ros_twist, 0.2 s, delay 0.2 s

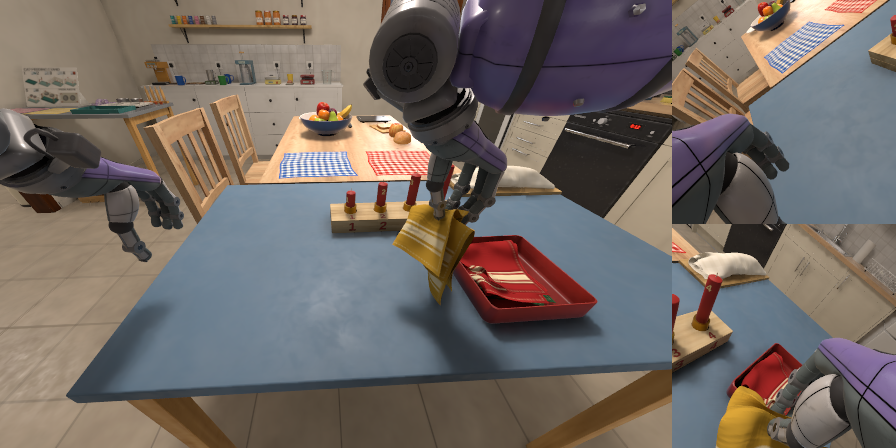R 520 -183 155, 0 0 -100, 23 -97 0, 1, tips 17 39 123, 22 55 126, 3 54 125, -13 49 122. L 524 248 123, 0 0 -100, -100 2 0, 60, tips 15 -10 124, 21 -84 126, 4 -84 125, -13 -85 121. Base. Camera 235 -4 337, 82 -4 -57, -5 -100 0

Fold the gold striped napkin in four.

right_twist: {linear: {x: 0.001, y: -0.095, z: -0.024}, angular: {x: 0.01, y: 0.00, z: -0.20}}
right_gripper: {position: 0.000}
right_thumb: {thumb_x: 0.000, thumb_y: 0.000, thumb_z: 0.000}
right_index: {index_x: 0.000, index_y: 0.000, index_z: 0.000}
right_middle: {middle_x: 0.000, middle_y: 0.000, middle_z: 0.000}
right_ring: {ring_x: 0.000, ring_y: 0.000, ring_z: 0.000}
left_twist: {linear: {x: 0.000, y: 0.000, z: 0.000}, angular: {x: 0.00, y: 0.00, z: 0.00}}
left_gripper: {position: 0.059}
left_thumb: {thumb_x: 0.000, thumb_y: 0.000, thumb_z: 0.000}
left_index: {index_x: 0.000, index_y: 0.000, index_z: 0.000}
left_middle: {middle_x: 0.000, middle_y: 0.000, middle_z: 0.000}
left_ring: {ring_x: 0.000, ring_y: 0.000, ring_z: 0.000}
cmd_vel: {linear: {x: 0.000, y: 0.000}, angular: {z: 0.00}}
